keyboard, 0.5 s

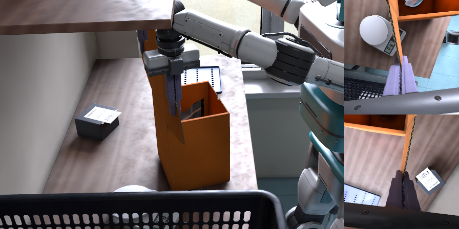R -132 686 1473, -1 100 0, -98 -1 -22, 2. L -36 686 1100, -1 100 0, 96 1 29, 2. Base. Camera 1045, -3 54 84, 100 6 0

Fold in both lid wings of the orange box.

R> d10 w1 e6 x2 L> d10 w4 q6 j1 x2
